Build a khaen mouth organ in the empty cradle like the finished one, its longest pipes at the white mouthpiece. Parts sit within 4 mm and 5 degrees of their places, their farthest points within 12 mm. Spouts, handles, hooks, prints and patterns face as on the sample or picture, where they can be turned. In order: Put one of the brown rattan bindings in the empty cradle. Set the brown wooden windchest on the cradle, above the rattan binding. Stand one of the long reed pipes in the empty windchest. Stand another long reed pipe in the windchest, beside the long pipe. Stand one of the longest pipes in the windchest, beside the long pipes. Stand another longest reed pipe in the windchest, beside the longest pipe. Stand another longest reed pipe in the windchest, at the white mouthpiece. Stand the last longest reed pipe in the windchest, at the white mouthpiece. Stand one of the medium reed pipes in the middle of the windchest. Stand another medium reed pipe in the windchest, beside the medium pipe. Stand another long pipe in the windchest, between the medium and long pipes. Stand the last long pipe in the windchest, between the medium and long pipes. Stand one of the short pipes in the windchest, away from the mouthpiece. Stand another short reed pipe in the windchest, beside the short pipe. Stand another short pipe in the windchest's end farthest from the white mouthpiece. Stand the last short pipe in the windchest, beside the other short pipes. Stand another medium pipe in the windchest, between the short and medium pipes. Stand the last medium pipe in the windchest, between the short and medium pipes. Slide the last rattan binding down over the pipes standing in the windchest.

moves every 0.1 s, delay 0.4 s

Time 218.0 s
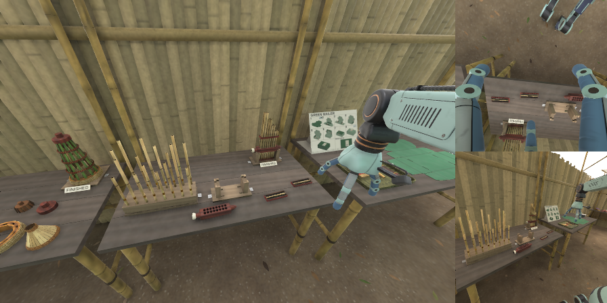C534 R587589332500600500402500519142t500418647i571541647m429541647e558520250 E511534

hold
R500498500
R500493500e500493500
R500485500e500486499
R500480500e500481499
R500476500e500480500
R500474501e500479500
R500477501e500479500
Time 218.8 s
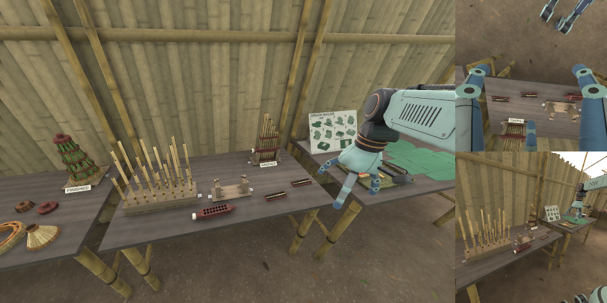C534 R587588332500600500402500519142t500418647i571541647m429541647e558521250 E511534

R500478500e500479500
R500480500500500500500e500479500
R500479500e500479500
R500479501e500478500
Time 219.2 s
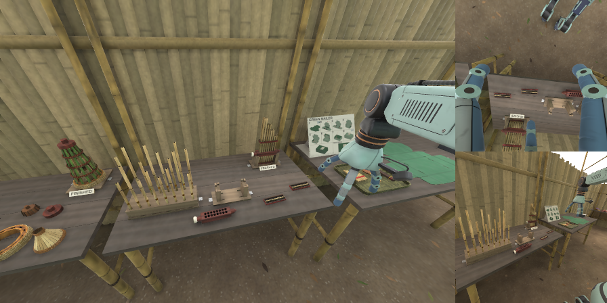C534 R587586333500600500402500519142t500418647i571541647m429541647e558521251 E511534

R500479501e500477500
R501480501e500476500
R501479500e500475500
R500479500e500474499
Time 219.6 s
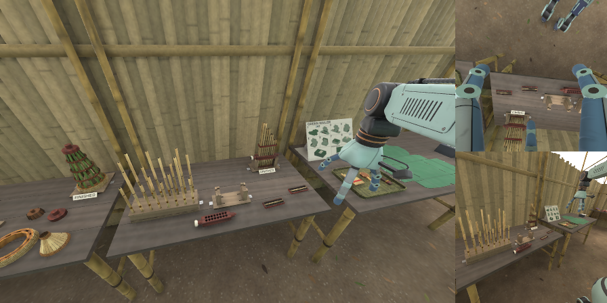C534 R587585334500600500402500519142t500418647i571541647m429541647e558520251 E511534

R500484500e500474500
R500490500e500477500
R500498499e500487500
hold
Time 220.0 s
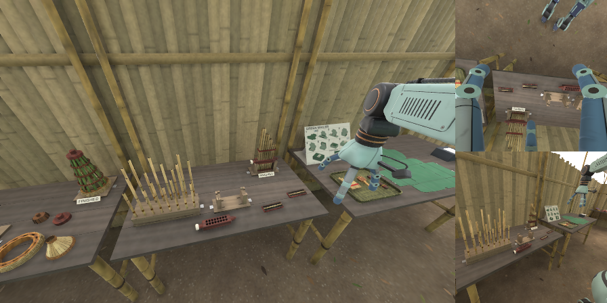C534 R588586334500600500402500519142t500418647i571541647m429541647e559520252 E511534

hold
hold
hold
hold
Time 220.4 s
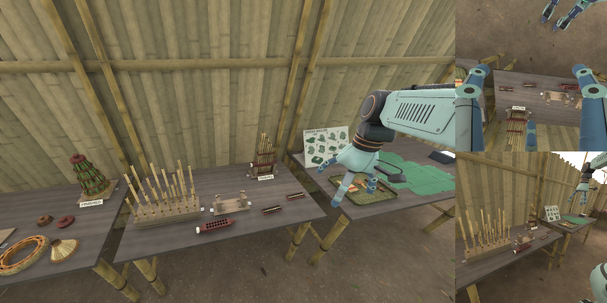C534 R588590334500600500402500519142t500418647i571541647m429541647e559517252 E511534

B506502504
B515506512
B526511521
B536516529
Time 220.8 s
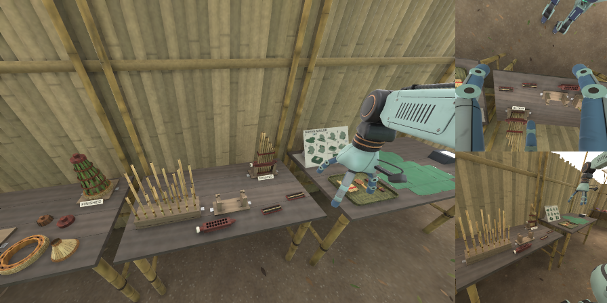C534 R588589334500600500402500519142t500418647i571541647m429541647e559517252 E511534

B544519535
R499501502 B550522541
B555525545
B558527548
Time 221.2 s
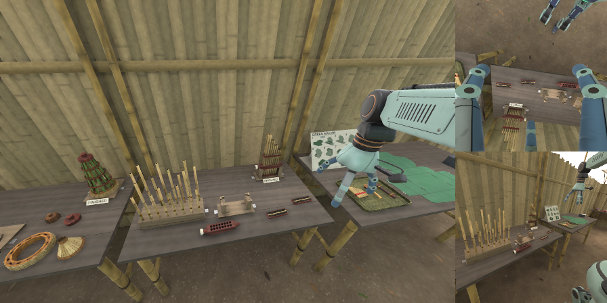C533 R588589335500600500402500519142t500418647i571541647m429541647e559517251 E511534

B559527549
B559526548
B556525546
B551523542
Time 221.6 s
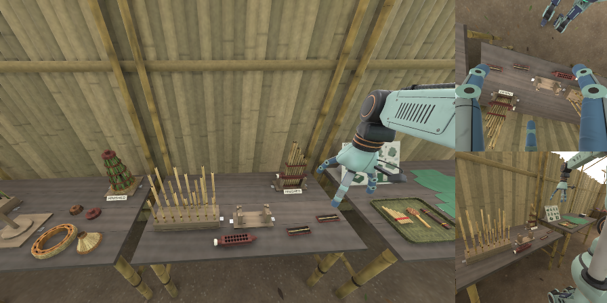C534 R588589335500600500402500519142t500418647i571541647m429541647e559517253 E511534

B545520538
B537516531
B529512523
B519508515
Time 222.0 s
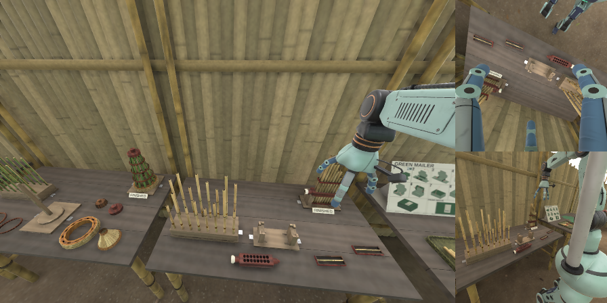C534 R588590334500600500402500519142t500418647i571541647m429541647e559517252 E511534

B509504507
hold
hold
hold
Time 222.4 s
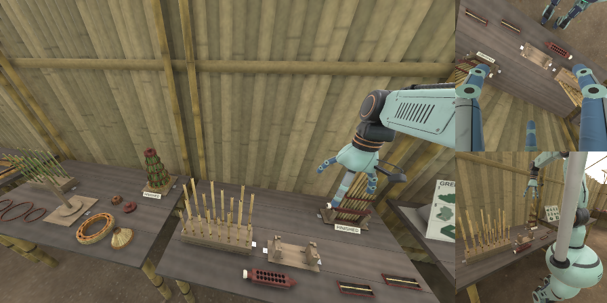C534 R588590334500600500402501519142t500418647i571541647m429541647e559517251 E511534

hold
hold
hold
hold
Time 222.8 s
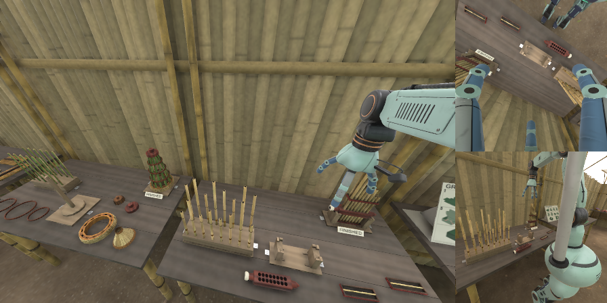C534 R588589335500600500402500519142t500418647i571541647m429541647e559517253 E511534

R503497499500501500500t500509500i492495500m508495500
R506496499500503500500t500512500i490494500m510494500
R514506497500506500500t500511500i491495500m509495500
R522520495500509500500t500508499i491495499m509495499
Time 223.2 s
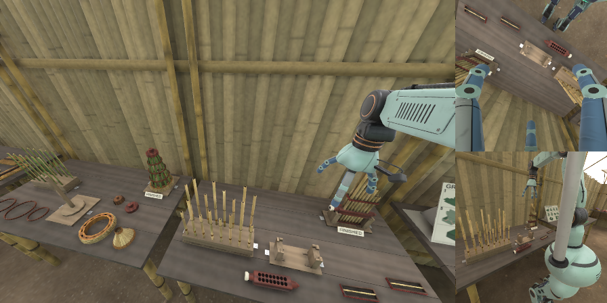C534 R588589335500600500402500519142t500418647i571541647m429541647e559517253 E511534

R529530493500512500500t500506500i491495500m509495500
R534536492500515500500t500505500i491495500m509495500
R537539491500516500500t500506500i490494500m510494500
R538540491500516500500t500507500i490494500m510494500
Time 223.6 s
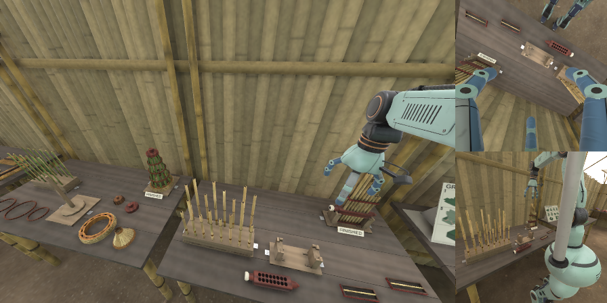C534 R594592333500600500404500528120t500432647i559534647m441534647e561518253 E511534

R538540491500516499500t500508500i491495500m509495500
R538539491500516499500t500508500i496498500m504498500
R537539491500516499500t500508500i497499500m503499500
R537539491500516499500t500499500
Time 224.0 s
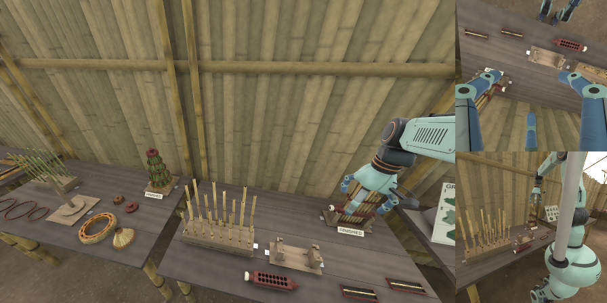C534 R607607330499600500411500546100t500438647i549528647m451528647e565520256 E511534

R537539491500516500500t500499500i493496499m507496499
R538540491500516500500t500504500i499499500m501499500
R538539491500516499500t500505500i497498500m503498500
R537538491500516499500i503501500m497501500
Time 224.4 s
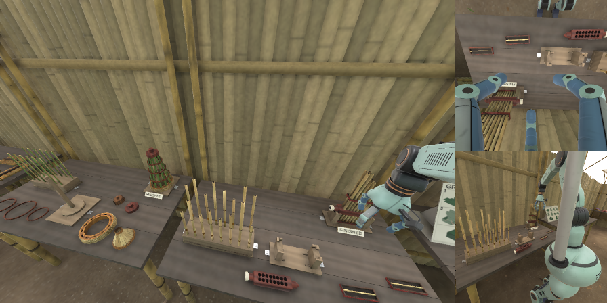C534 R626626325500600500427500568084t500448647i542525647m458525647e577526264 E511534

R536539491500516499500t500502500
R537540491500516499500
R538539491501516499500i501501500m499501500
R538539491501516500500
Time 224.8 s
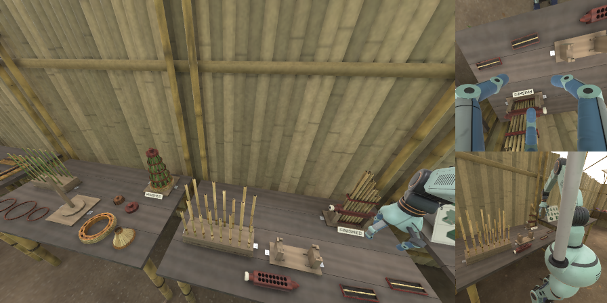C534 R642643321499600500446500584077t500450647i539523647m461523647e589535270 E511534

R537539491500516500500
R537540491500516499500
R538540491500516499500
R538539491500516499500
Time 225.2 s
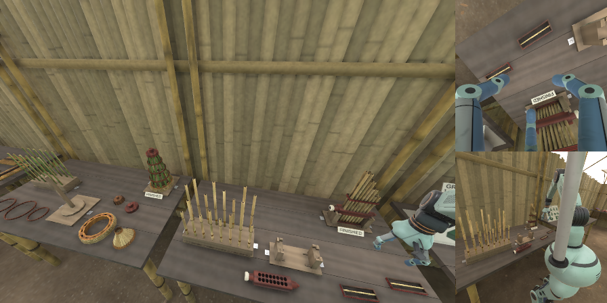C534 R656659318499600500465500594080t500452647i541524646m459524646e599544273 E511534

R538539491500516499500
R537539492501516499500
R531536493501513499500
R524532494500510499500
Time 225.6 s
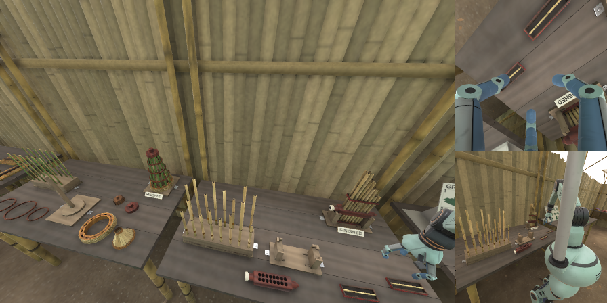C534 R673676314499600500489500599080t500452647i541524646m459524646e613560275 E511534

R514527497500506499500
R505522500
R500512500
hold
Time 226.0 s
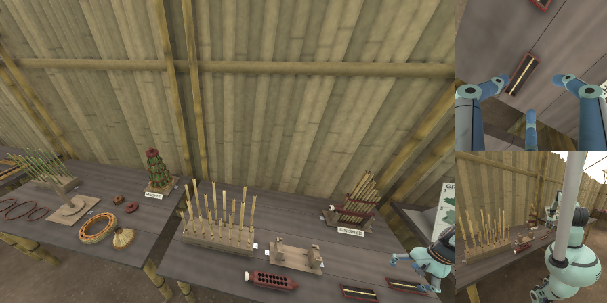C534 R688694310499600500512500599080t500452647i541524646m459524646e625584273 E511534

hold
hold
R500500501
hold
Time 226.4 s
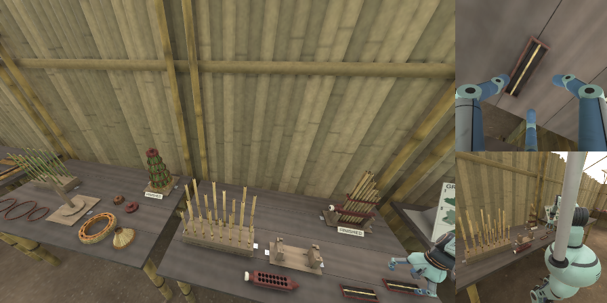C534 R690700309500600500514500599080t500452647i541524646m459524646e626589273 E511534

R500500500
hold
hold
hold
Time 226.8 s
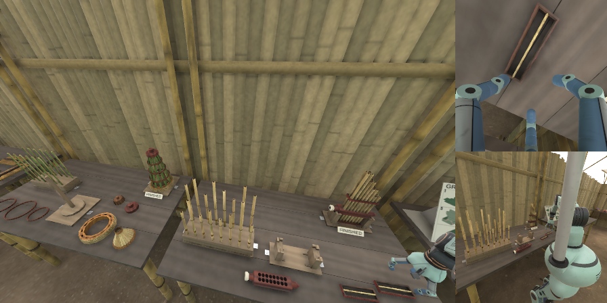C534 R690700310500600500514500599080t500452647i541524646m459524646e626589274 E511534

R492500497
R483500493
R474500490500501500500
R470500488
R474499490500501500500
R482500493
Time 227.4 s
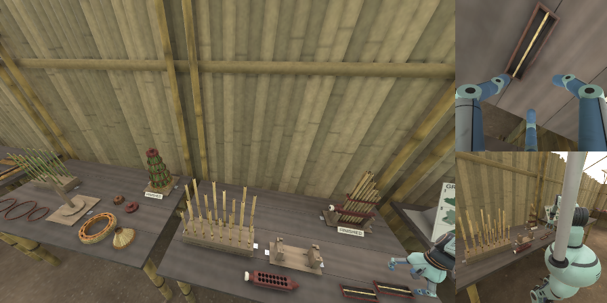C534 R688700309500600500514500599080t500452647i541524646m459524646e626588274 E511534

R490500496
R497500499
hold
hold
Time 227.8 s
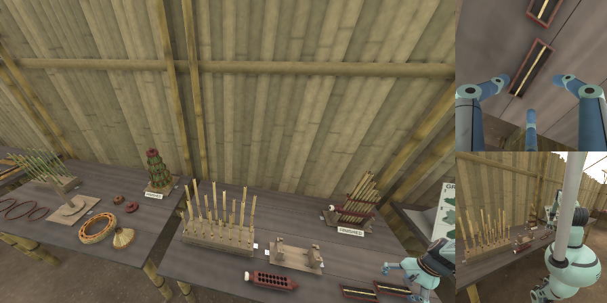C534 R677700305501600500515499599080t500452647i541524646m459524646e622576274 E511534

hold
R499510500
R499519501
R500523501
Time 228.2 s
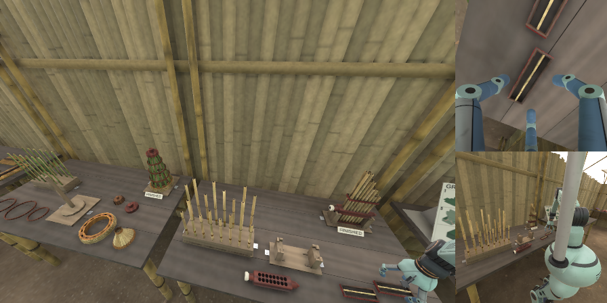C534 R675700304500600500515500599080t500452647i541524646m459524646e621575274 E511534

R500520501
R500512500
hold
hold
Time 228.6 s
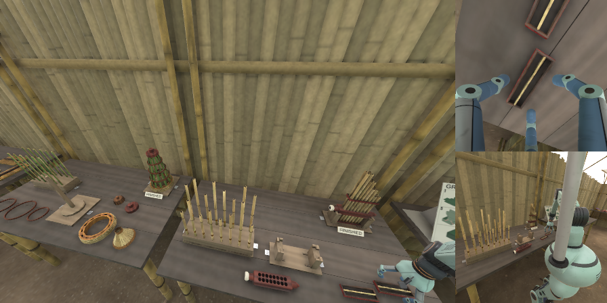C534 R674705304500600500515500599080t500452647i541524646m459524646e623580275 E511534

hold
Rt500512500i490494500m510494500
hold
Rt500512500i490494500m510494500
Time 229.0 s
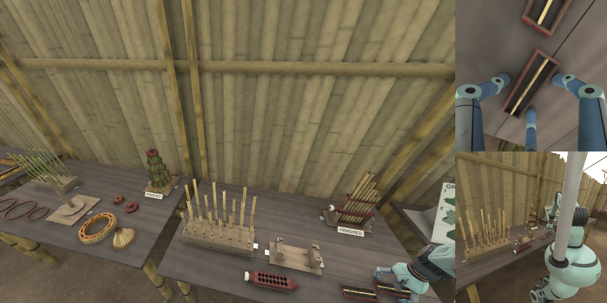C534 R675709304500600500515500599080t500452647i541524646m459524646e623582275 E511534

Rt500502500i497498500m503498500
Rt500505499i495497499m505497499
Rt500508498i491495498m509495498
hold
Rt500508498i493495498m507495498
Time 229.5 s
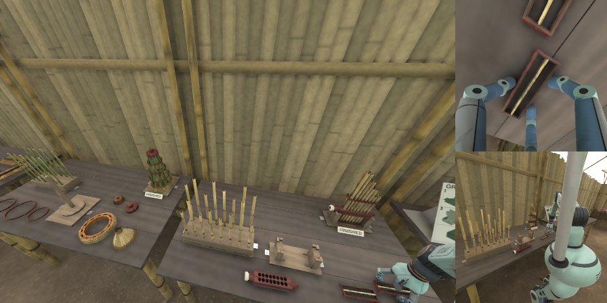C534 R674709304500600500515500599056t500464647i532518647m468518647e623582275 E511534

Rt500509498i497495499m503495499
Ri499495499
Rt500508498i499494499m501494499
R500495500
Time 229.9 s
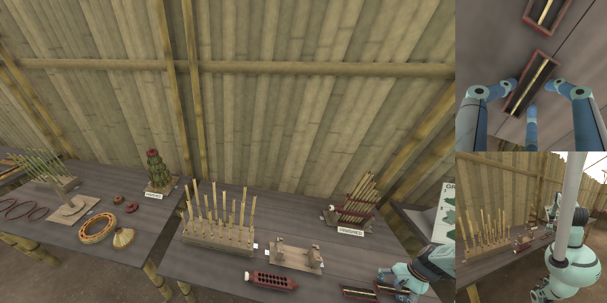C534 R674709304500600500515500599048t500466647i526517646m474517646e623582275 E511534

R500486500
R497474501
R492463502i500494499m500494499
R483461505
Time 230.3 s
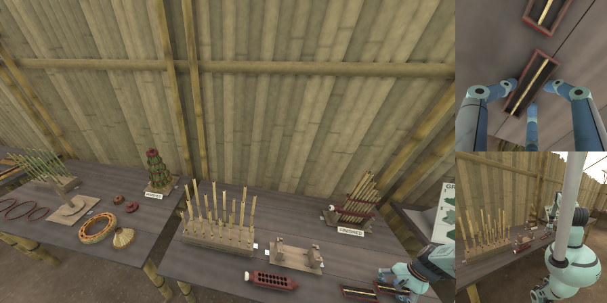C534 R674709304500600500515500599046t500466647i525516645m475516646e623581275 E511534

R470466510500501501500
R460476513
R454485515t500509498i501494500m499494500
R451490516
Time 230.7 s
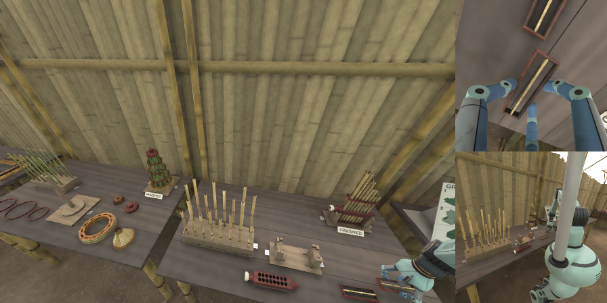C534 R673699304501600500515499599046t500466647i525516645m475516645e620573274 E511534

R451491516
R452491516500501500500
R450492516
R451492516
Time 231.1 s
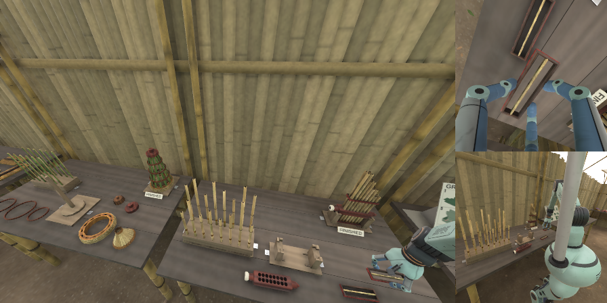C534 R654687311500600501516499599047t500465647i525516646m475516646e607557278 E511534

R451492516
R451492515500501501500
R452491515
R451491516
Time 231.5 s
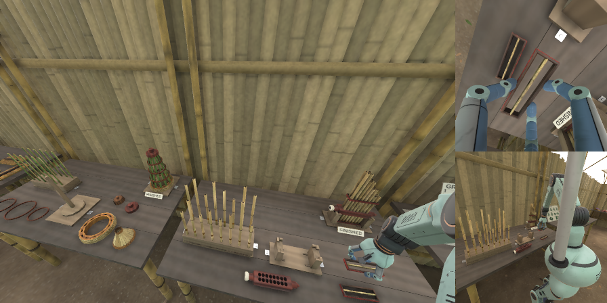C534 R633684318501600501517499599047t500465647i525516646m475516646e595549282 E511534

R451492516
R452492516
R451492516499501501500
R454492515
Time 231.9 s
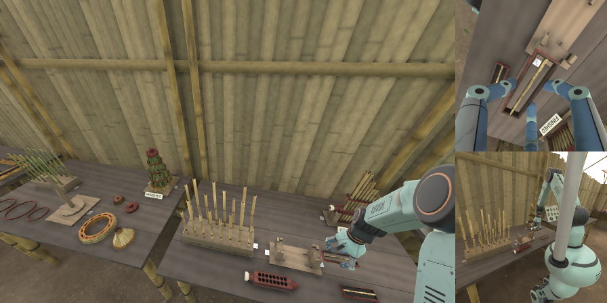C534 R611680325501600501518499598046t500465647i525516646m475516646e582544285 E511534

R459493513
R470501509
R483512506
R492518504
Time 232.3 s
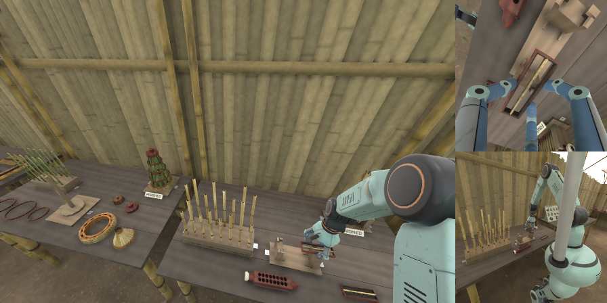C534 R593677331501600500519500598046t500465647i525516646m475516646e573542286 E511534

R497520502
R500515500
R501507499
hold
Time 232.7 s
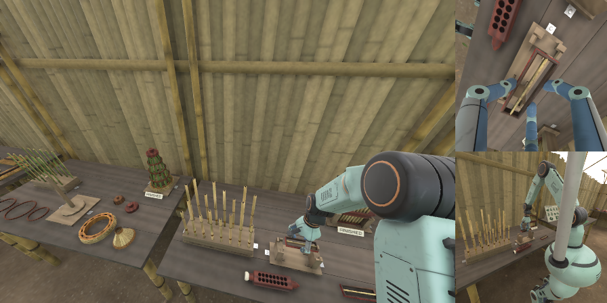C534 R579679335500600499519500598046t500465647i525516646m475516646e566544290 E511534

hold
hold
hold
R501504498501501500500
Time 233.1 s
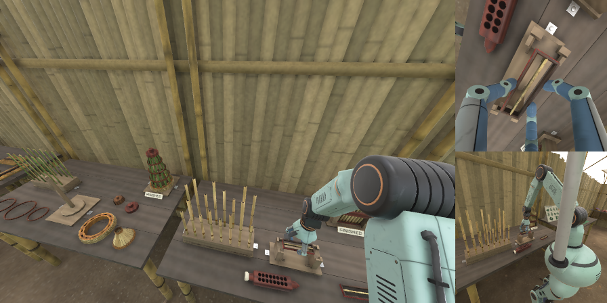C534 R578684336500600500519500598046t500465647i525516646m475516646e566546292 E511534

R503508497
R502509498
R501509499
R500510500
R500510500
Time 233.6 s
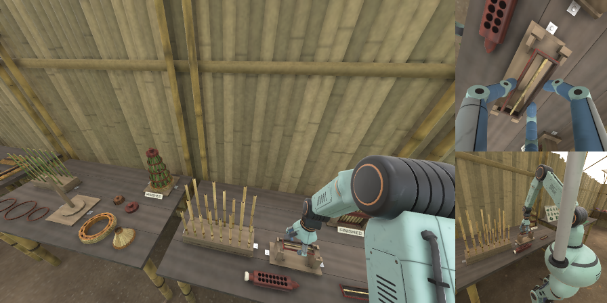C534 R579685335500600500520500598046t500465647i525516646m475516646e567547293 E511534

R500506500
R500502500
hold
hold
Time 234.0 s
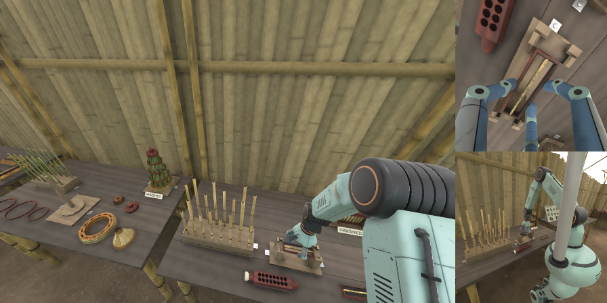C534 R579689334500600501520499598046t500465647i525516646m475516646e568550295 E511534

hold
R500510500501500499500
R500520500
R499526500
R500527501
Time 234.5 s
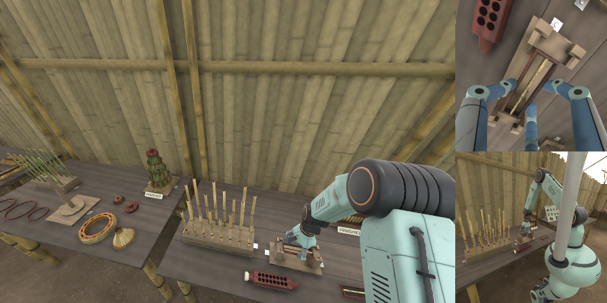C534 R579690334500600501520499598046t500465647i525516646m475516646e568550295 E511534

R500522500
R500515500
R500510500
R500509500
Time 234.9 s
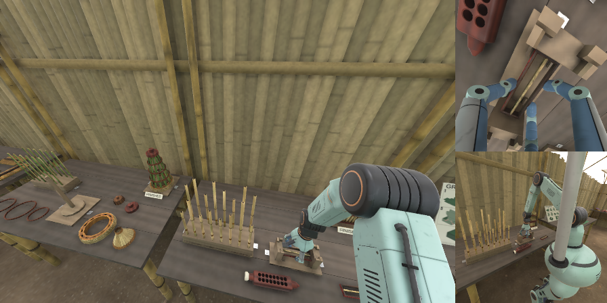C534 R579700334501600501520499598046t500465647i525516646m475516646e569558300 E511534

R500505500
R500502500
hold
hold
